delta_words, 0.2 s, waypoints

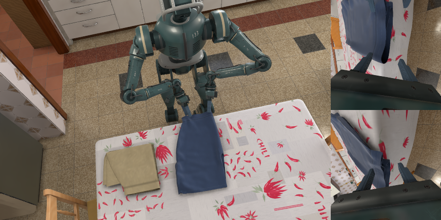R -11 1394 800, 33 67 -67, -29 75 60, 67. L 120 1388 826, -10 68 -73, 7 74 67, 73. Base. Camera 1404, -9 85 51, 99 11 0

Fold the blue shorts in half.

R right 6 down 1 near 14 L left 2 down 1 near 16 B500500500
